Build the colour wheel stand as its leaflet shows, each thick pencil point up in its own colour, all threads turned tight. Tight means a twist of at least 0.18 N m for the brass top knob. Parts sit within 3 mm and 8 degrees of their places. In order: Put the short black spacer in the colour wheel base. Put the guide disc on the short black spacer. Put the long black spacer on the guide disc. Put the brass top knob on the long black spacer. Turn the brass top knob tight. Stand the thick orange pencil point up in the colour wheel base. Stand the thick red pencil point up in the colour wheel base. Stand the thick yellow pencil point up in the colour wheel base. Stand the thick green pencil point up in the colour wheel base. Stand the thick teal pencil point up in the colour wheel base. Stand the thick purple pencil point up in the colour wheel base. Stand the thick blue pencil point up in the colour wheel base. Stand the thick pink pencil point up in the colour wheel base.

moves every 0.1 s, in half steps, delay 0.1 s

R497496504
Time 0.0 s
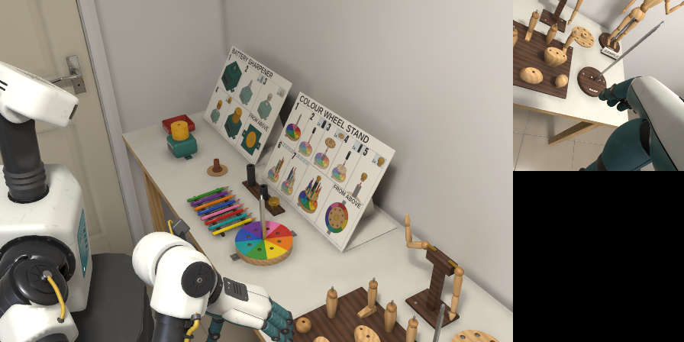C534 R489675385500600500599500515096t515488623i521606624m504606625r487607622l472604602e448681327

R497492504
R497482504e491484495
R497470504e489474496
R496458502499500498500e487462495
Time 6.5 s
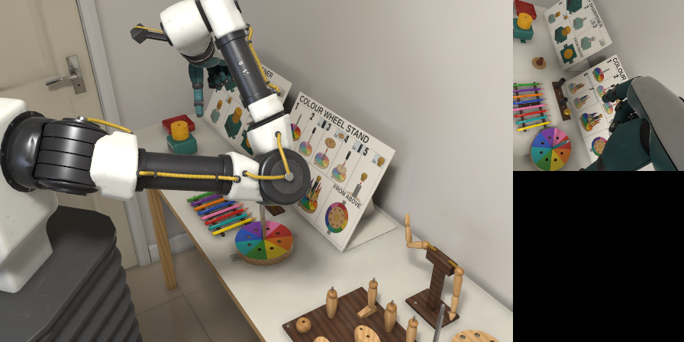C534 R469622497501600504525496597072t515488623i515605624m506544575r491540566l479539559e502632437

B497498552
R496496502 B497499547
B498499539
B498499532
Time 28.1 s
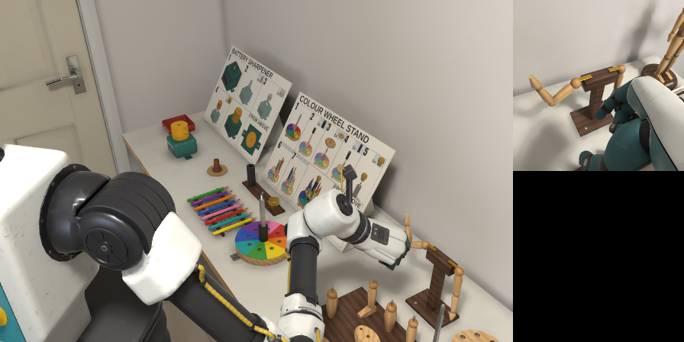C534 R560696455514588546596500471028t515517624i515576626m506543574r490540566l478539560e503672365

hold
hold
R506498488498504501500
R514500473495508503500
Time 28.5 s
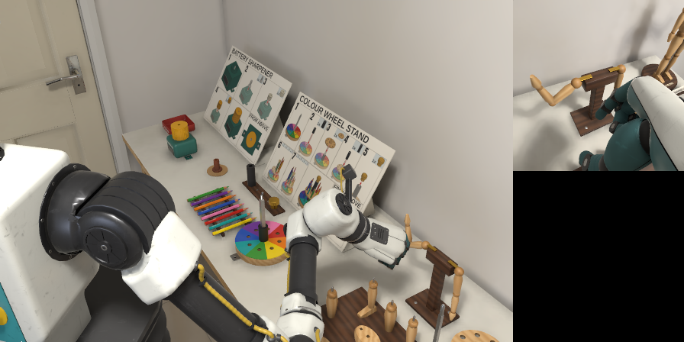C534 R560696455514588546596500471028t515517624i515576626m506543574r490540566l478539560e503672365

R526506457493512503500
R536516445491514504500
R550526438491514504500
R561534437493512503500
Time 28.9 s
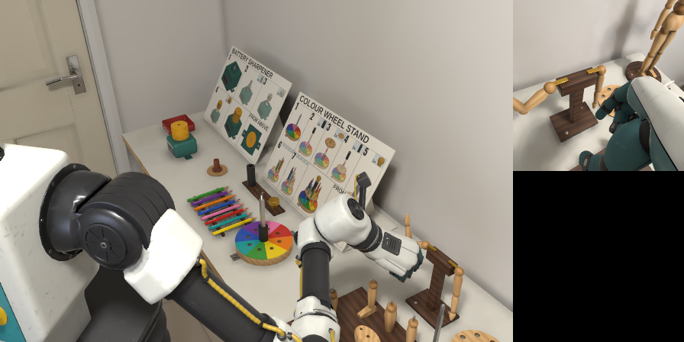C534 R566698445515590540593501463028t515517624i515576626m506543574r490540566l478539560e508667360

R569544440495508503500
R571548446
R574552451500500500500
R574554455504496498500
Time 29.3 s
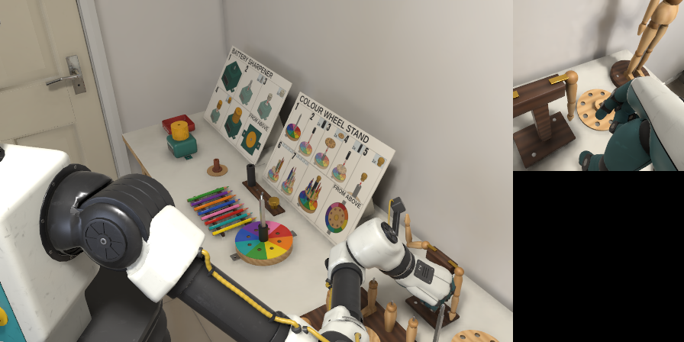C534 R581708433515592537591501459028t515517624i515576626m506543574r490540566l478539560e515658353

R575556462505492497500
R577558465506488495500
R572558470508488494500
R562554477508488494500
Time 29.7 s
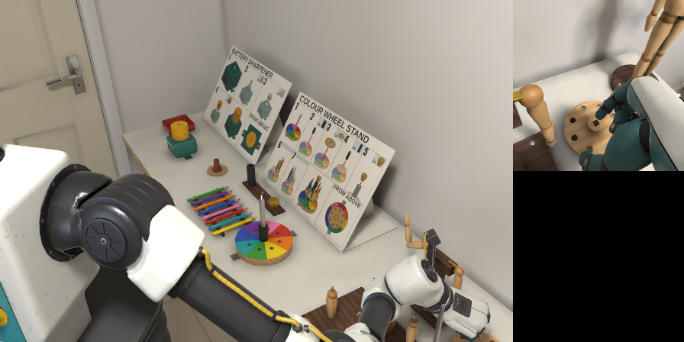C534 R596720426515590541593501464028t515517624i515576626m506543574r490540566l478539560e516657353

R544546485506490495500
R527538491505492496500
R512522497
R502508499
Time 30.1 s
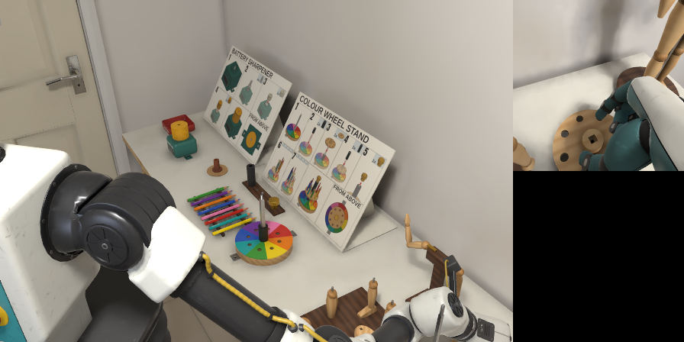C534 R605730422514588546596500470028t515517624i515576626m506543574r490540566l478539560e513662360

hold
hold
hold
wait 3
R496494500500498500500
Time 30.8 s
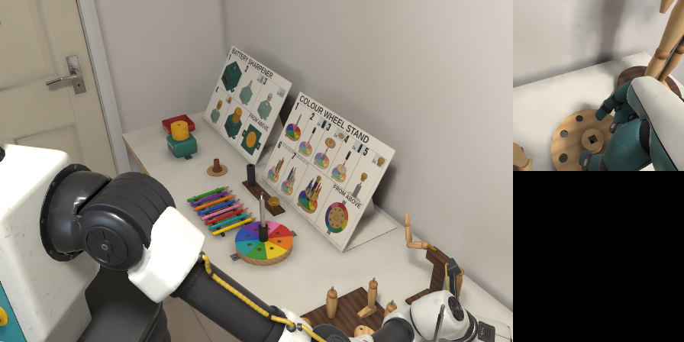C534 R606730422514588546596500470028t515517624i515576626m506543574r490540566l478539560e513663361

hold
hold
hold
R501512497
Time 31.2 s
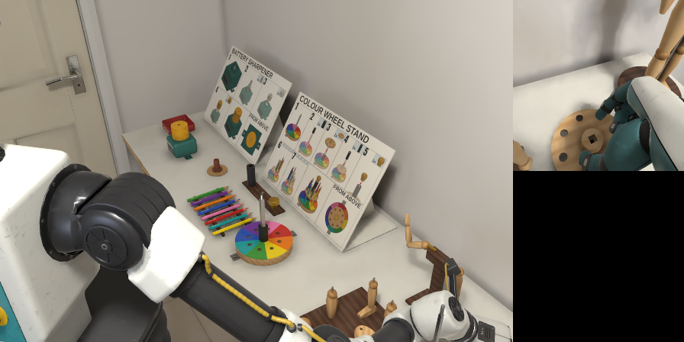C534 R605730422514588546596500471028t515517624i515576626m506543574r490540566l478539560e513663360

R503526496t500506500i500494500
R499530498t500502500i500498500
R498522501t501506500i501493499m500500499r500500499l501501499
R496512502t500504500i500494500m500500501r500500501l501500500
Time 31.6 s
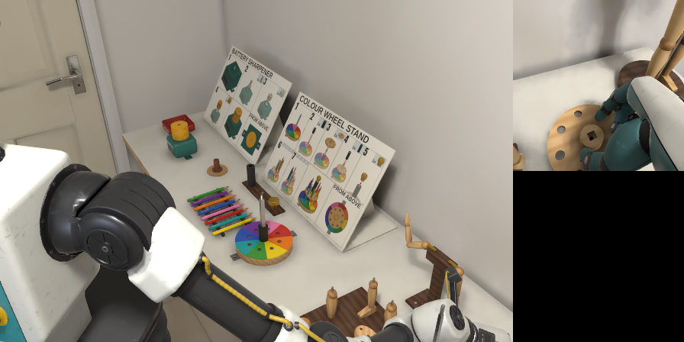C534 R606735422514588546596500471023t515521624i515573626m506543574r490540566l478539560e512665364

R497502499499502498500m500500501
Rt499503500i499496500m500500501r500500501
Rt500504500i500497500
hold
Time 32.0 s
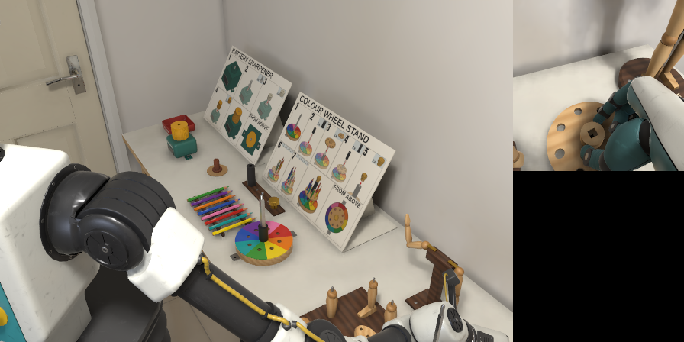C534 R606736422515588546596499471016t516524624i515567626m506543574r490540566l479539560e511666366

Rt499502499i500497499
Rt500507499i501492498m500500498r500500498l500501498
R497490499t500510498i501489497m500500497r500500497l501500497
R496474497498500501500t500506499i501494499m500500497l501500497
R494450492496504500500t500504499i500496499m500500497r500500497l501500497
R488430484489510501500m500500497r500500497
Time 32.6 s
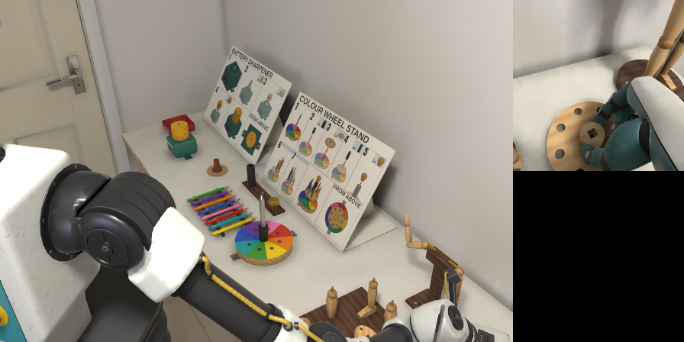C534 R606734421514588545595500470014t515525624i515565625m506543571r490540563l479539557e511665364

R475416476485518501500t500506499i500494499m500500497l500500498
R460402477480524501500t501508498i501493498m500500497r500500497l500500498
R444400489479528501500t501509498i502492498m500500497l500500498
R430402507481526502500t501510497i502491497m500500497r500501497l500501498
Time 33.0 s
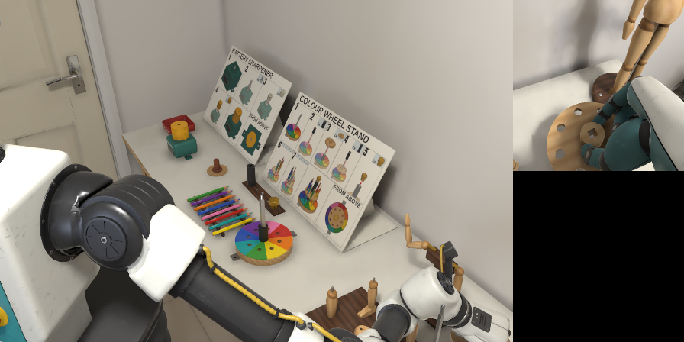C534 R601717416520592533591496458014t515525624i515565625m506543568r490540560l479539554e517654351

R420408523487522504500t501511497i502489497m500500497l500501498
R415416535491514504500i501489497r500501498
R413428544495504503500m500501498r500501498l500501499
R410438552498494501500l500501499
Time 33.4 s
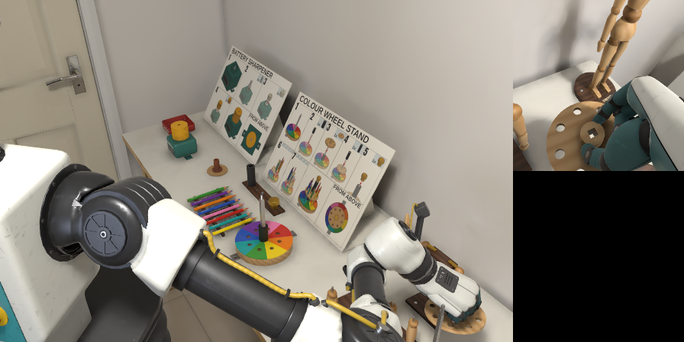C534 R585700421522595523584493447013t516526624i516565625m506543564r490541557l478540552e524642348

R410450557501484502500m500501499r500501499
R408460562501474502500
R413472564502466499500
R419482561504460498500r499501499
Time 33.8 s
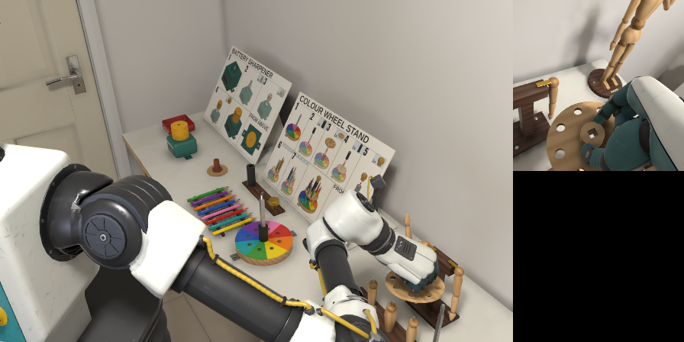C534 R567691432519595525591493458014t516526624i515565625m506545563r490542556l478541551e522647350

R428490557504458498500
R433494554504458498500t501509498i501491497
R437498553504460500500t501505499i501495499r500501500
R438498550504460500500t500504499i500496499m500500501r500500501
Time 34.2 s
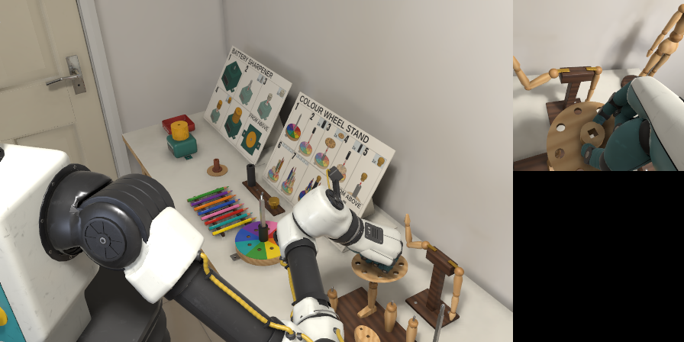C534 R552690443512594531599493485014t516526624i515565625m506545563r490543556l478541551e512660352

R442498550504460500500m500500502r500500502l501500501
R442500550504460498500
R442502550503460501500m500500502l501500501
R443500552503458501500
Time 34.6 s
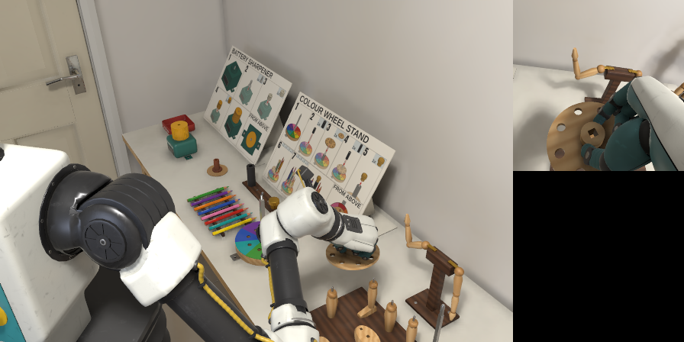C534 R541690453502593535599493513015t515525624i515566625m506544565r490543558l479541552e504669355

R444498554503458501500
R442498555503458501500t501505500i501494499
R440496560504460503500t501504500i501495499
R437494564504460505500t501505499
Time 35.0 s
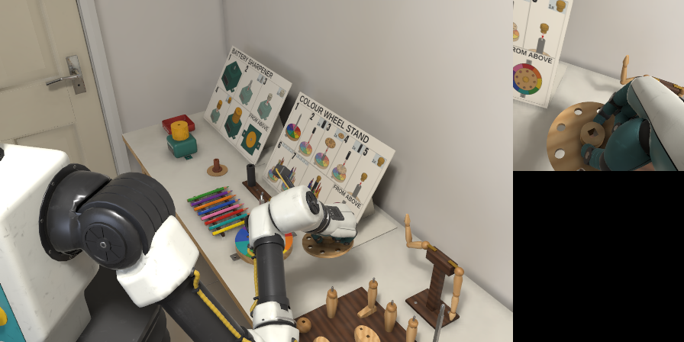C534 R529690464491593536591493541015t516525624i515566625m506544565r490543558l479541552e496676361

R435492569503460505500t500507498i501494498m500500499
R434488574501460506500t500508498i501492498r500500499l500500499
R433486581499460507500t500509498i501491498m500500498
R431482587498460510500t500510498i501490498r500500498
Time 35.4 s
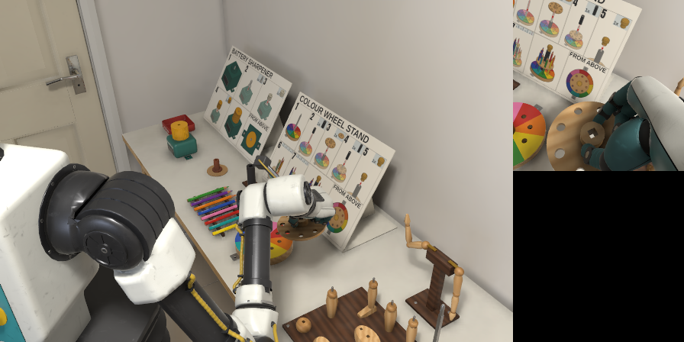C534 R516689478478592533576496564014t516526624i515565625m506544565r490543557l478541552e487682375

R432482593499462512500t501509498i501491498r500501499
R435482596499462512500t501510498i501490497m500501499
R443486594500460509500t501509498i501491497
R455492586503460505500t501510498i502490497
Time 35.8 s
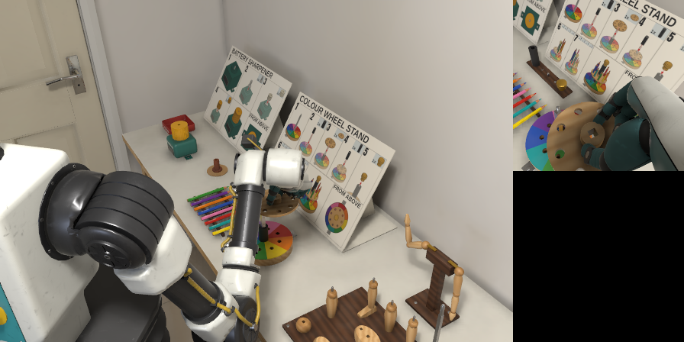C534 R502686496463590523556502583014t515526624i515565625m506545563r490543556l478541551e478682397

R465504575504464505500t501512497i502489497
R475518559506470504500
R482526542505476502500l500501499
R492530524503486501500
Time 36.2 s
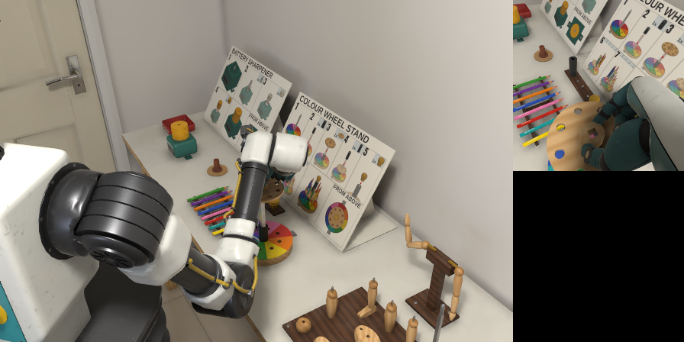C534 R495688511456588515534501594014t515526624i515565625m506545563r490543556l478541551e477676412

R497524508503494501500
R498512501t501509498i501491498
Rt501505499i501495499
Rt500504499i500496499m500499501r500499501l501499501
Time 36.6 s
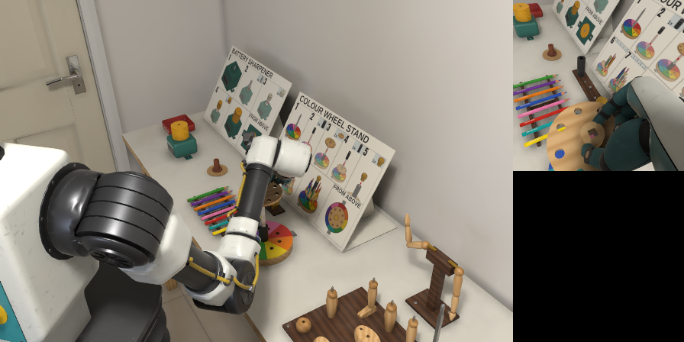C534 R495693513454588514529500596014t516526624i515565625m506545563r490543556l478542551e477675414

Rm500499502l501499502
Rr500499502
Rm500500502
R498498496
hold
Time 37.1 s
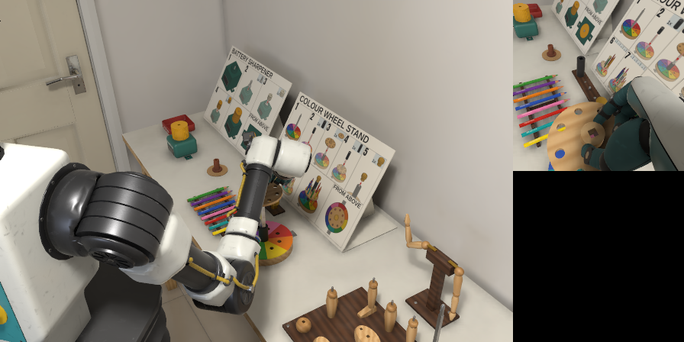C534 R495693513454588515530500596015t515526624i515566625m506544565r490542558l478541553e477676414

hold
hold
R500498500499500498500
R501502502501502497500
R499508503
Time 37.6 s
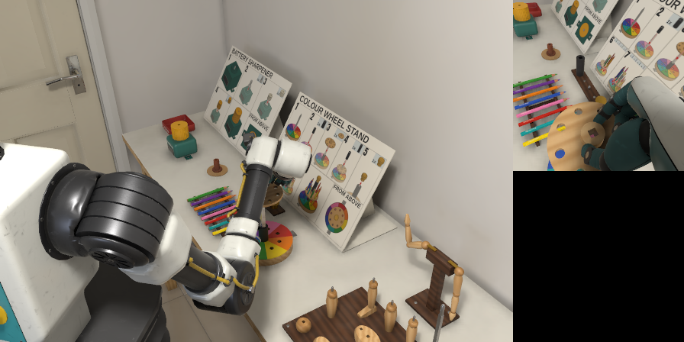C534 R495693513455588514530500595015t515526624i515566625m506544565r490542558l478541553e477676413

R497516499
R497518499
R497522499
R497532499
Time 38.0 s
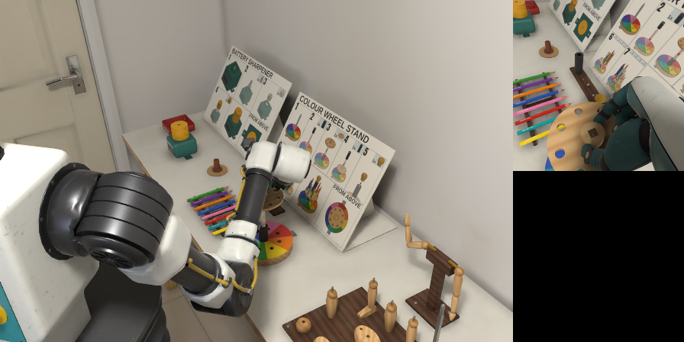C534 R495697513455588515530499595015t515526624i515566625m506544565r490542558l478541553e476676413

R496546497
R497562499
R497570499l500500501
R497566499
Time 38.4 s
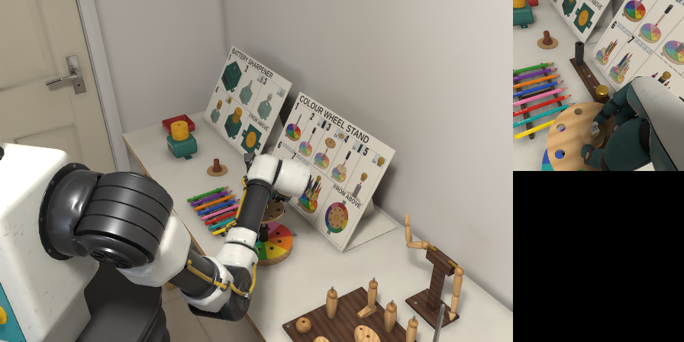C534 R495708513455588515530499595015t515525624i515565625m506544565r490542558l478541553e475677411

R497552499
R497536499
R496524497t501505499
R497510499
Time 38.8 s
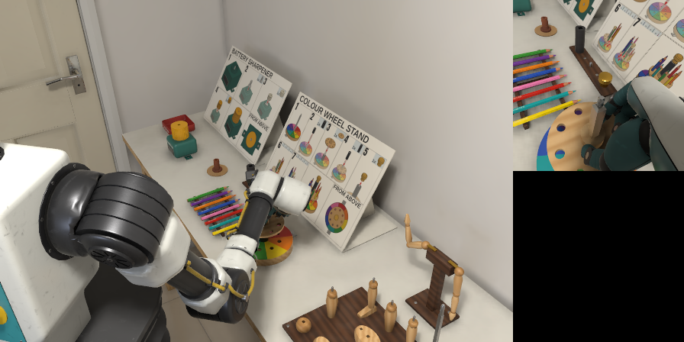C534 R495718513455588515530499595015t515525624i515565625m506544565r490542558l478541553e474678411

R497502499
Ri501495499
hold
Ri501496499
Rt500502500i500498500
Rt499500500i499500500
Rt500498500i500502500
Rt500496500i500504500
R507494497
R521486492
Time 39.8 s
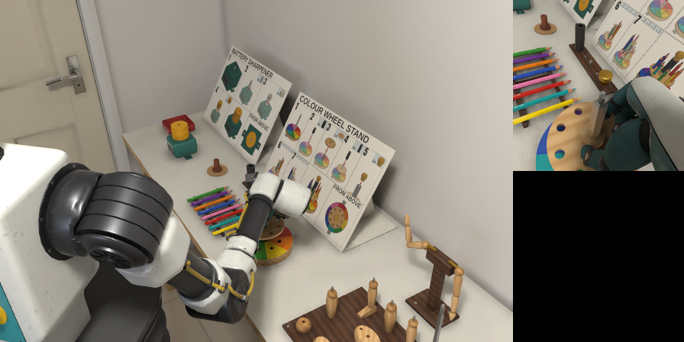C534 R495719513455588515530499595018t516523624i515568625m506544566r490542558l478541553e474678411

R535478490499508498500t500495500i500505500m500499503r500500502l500500502
R540476492497518499500t500497500i500505500m500499505r500498503
R538482495497528499500m500500506r500498504l501498503
R532486502497536499500i500502500m500500505r500498504l501498503
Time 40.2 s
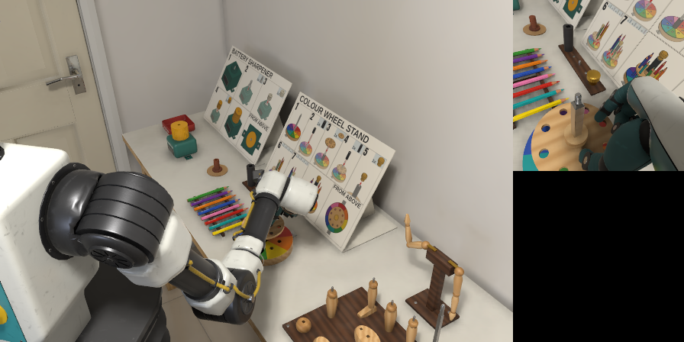C534 R501716512457588517536500593025t516519624i515573625m506544568r490542560l478541555e478678409

R524490504496538497500l501499503
R523490507498538496500m500500502r500500502
R521490507498538496500r500500502l500500502
R521492507496538497500
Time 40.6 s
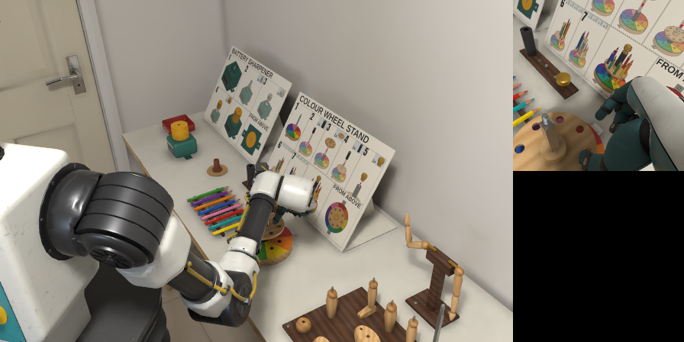C534 R508715513463589525558501581026t516518624i515575625m506544573r490540564l479539558e475678409

R519492507496538497500
R520494506496538497500
R519492507499538498500
R520492508498538496500
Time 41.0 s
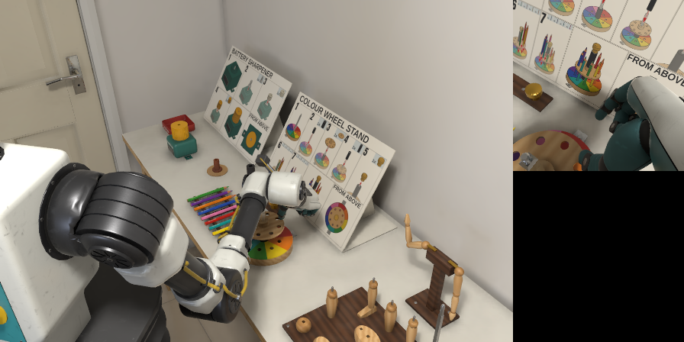C534 R513714515472590532578502563026t516518624i515575625m506544574r490540566l478539560e471678412

R520492508496538497500
R520492508496538497500
R520492508496538497500
R518492509498540496500
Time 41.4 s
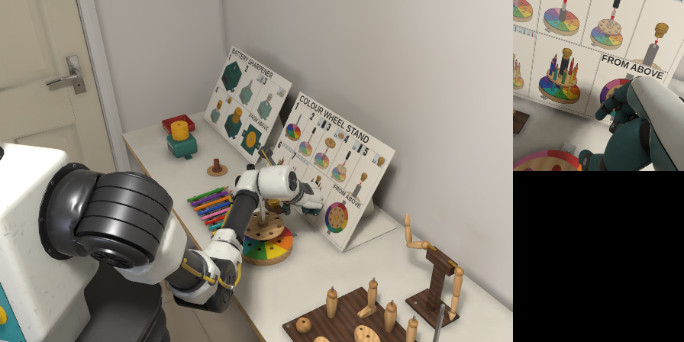C534 R518713517482591537591502541026t516518624i515575625m506544574r490540566l478539560e468676417

R520492508496540497500
R519492507497538499500
R517492507499534498500
R513494505499530498500
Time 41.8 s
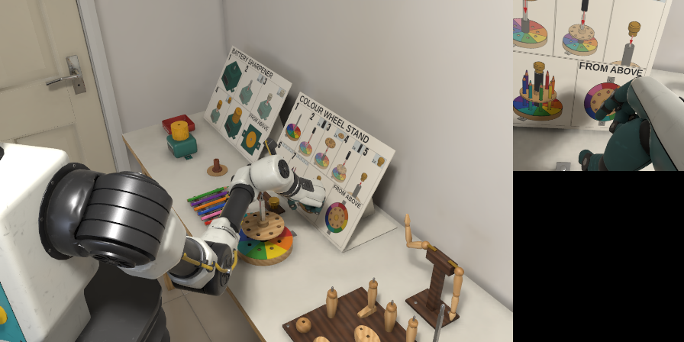C534 R523712519493592538599501514026t516518624i515575625m506544574r490540566l478539560e467672423

R511494504497520499500
R504494500497510499500
hold
hold
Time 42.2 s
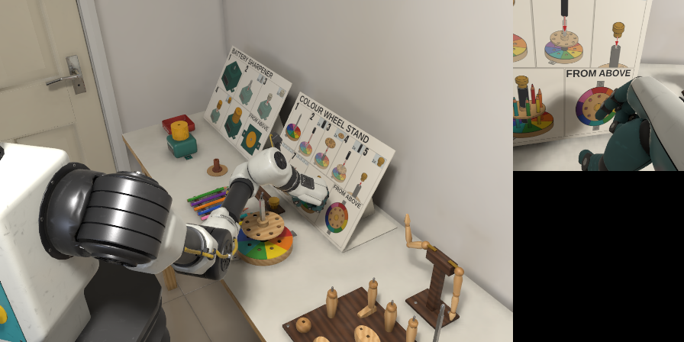C534 R526712520500593538600501499026t516518624i515575625m506544574r490540566l478539560e467668428

R497496499
hold
B502504499
B506510496
B511518493
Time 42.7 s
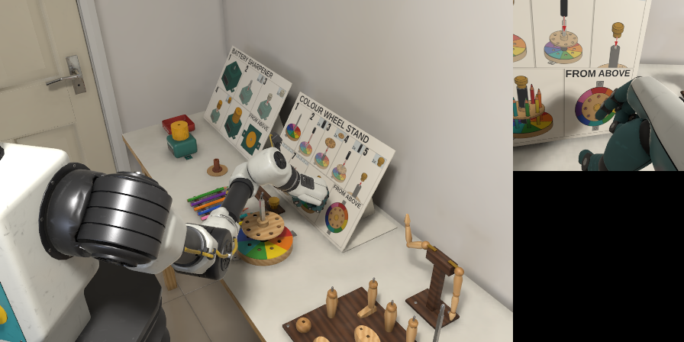C534 R526712520500593538600500499026t516518624i515575625m506544574r490540566l478539560e467668428

B515525491
B519532489
B523539487
B527545484
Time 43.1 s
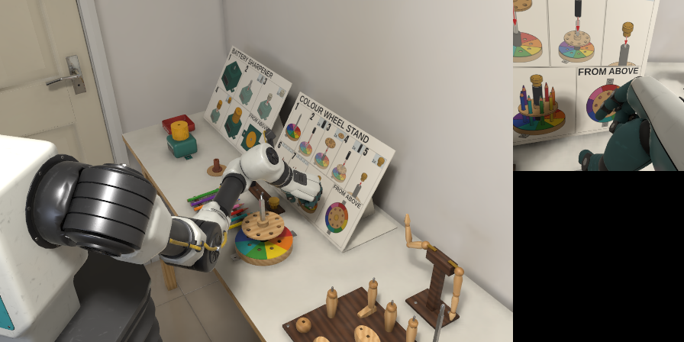C534 R521712525501593538600500497026t516518624i515575625m506544574r490540566l478539560e460668435

B530549482
B533554481
B535558480
B537560479
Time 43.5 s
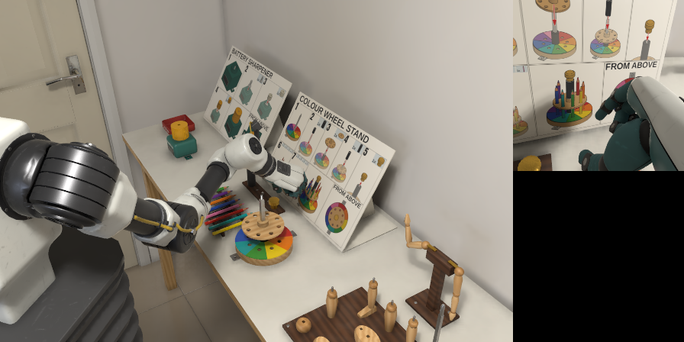C534 R512712537503593538600500492026t516518624i515575625m506544574r490540566l478539560e446668450

B538561478
B538562478
B538562478
B538561478
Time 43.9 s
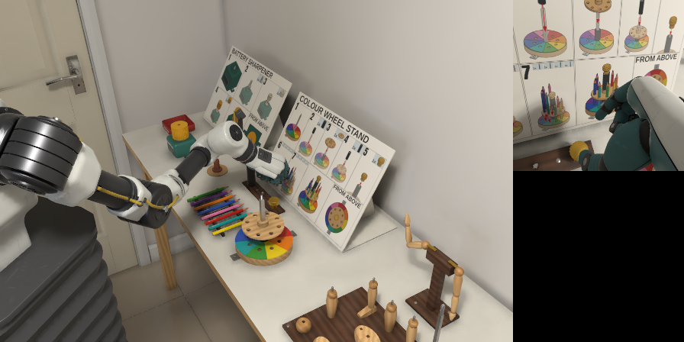C534 R501712553505593537599500485026t516518624i515575625m506544574r490540566l478539560e431668470

B537559478
B535556480
B532552482
B529549483
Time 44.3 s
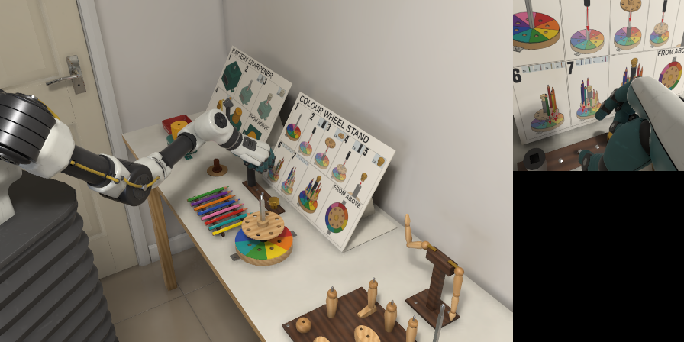C534 R492712569507593537598500479026t516518624i515575625m506544574r490540566l478539560e417668490

B525542485
B522537487
B518530489
B514523492
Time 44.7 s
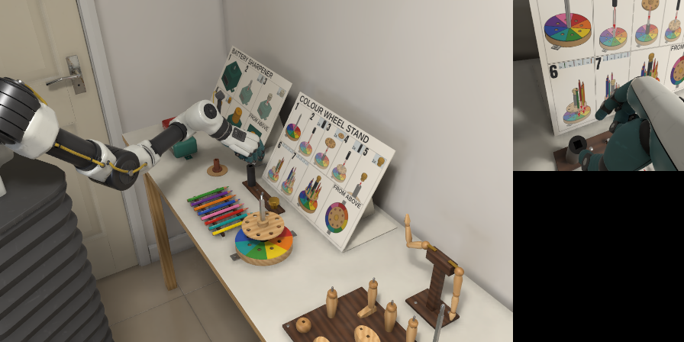C534 R486712581509593536597500475026t516518624i515575625m506544574r490540566l478539560e407668506

B510516494
B505508497
hold
hold
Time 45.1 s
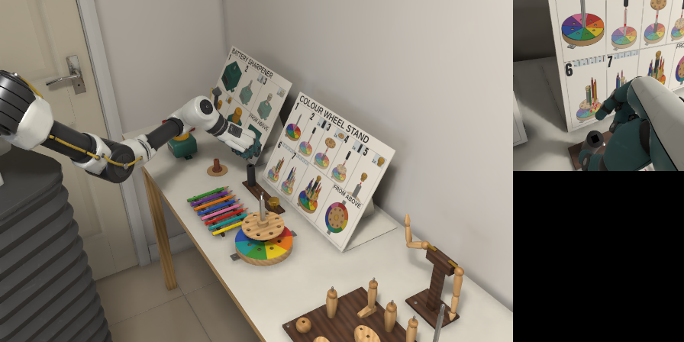C534 R483712586510593536596500473026t516518624i515575625m506544574r490540566l478539560e403668512

hold
hold
hold
hold
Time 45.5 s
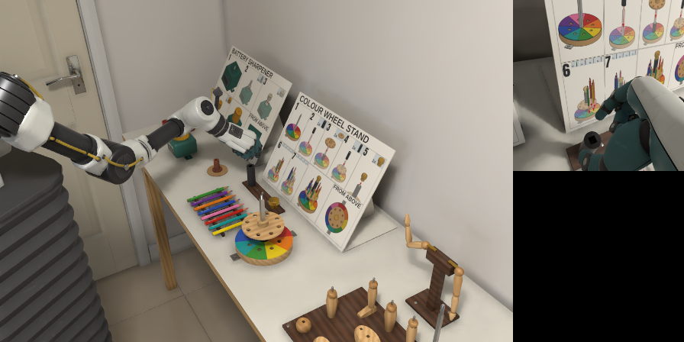C534 R484712585510593536596500473026t516518624i515575625m506544574r490540566l478539560e403668512

hold
hold
hold
hold
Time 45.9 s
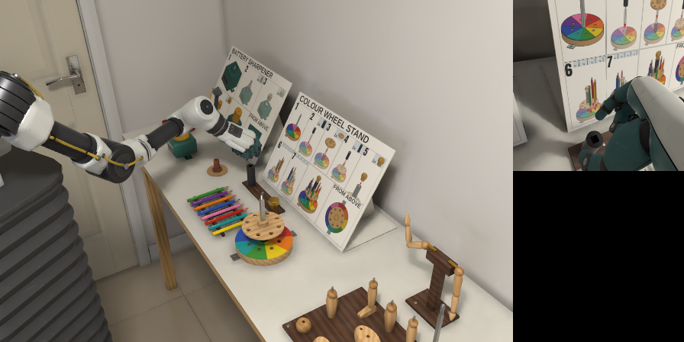C534 R484712585510593536596500473026t516518624i515575625m506544574r490540566l478539560e403668512

R503502492
R509510487502502499500
R509520487
R503522492
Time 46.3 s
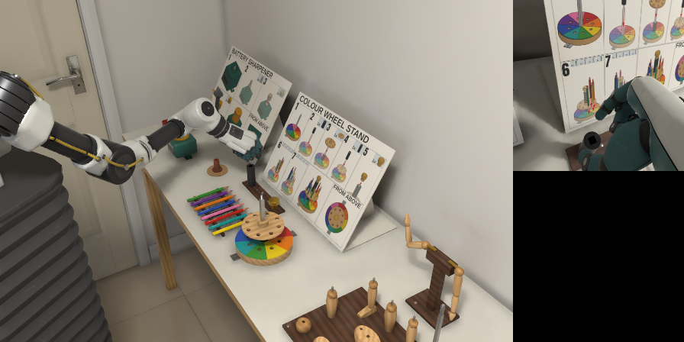C534 R485713584510593537596500473026t516518624i515575625m506544574r490540566l478539560e404669511

R498514496
hold
hold
hold
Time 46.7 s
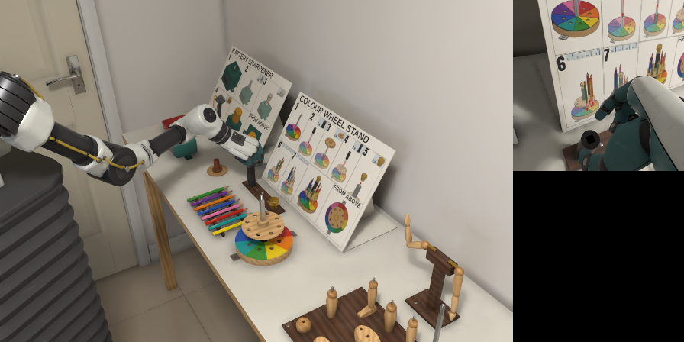C534 R486717583510592537596500472026t516518624i515575625m506544574r490540566l478539560e404669510

hold
R496510500
R496524500499498498500
R495530498
R496528500t499505500i500494500
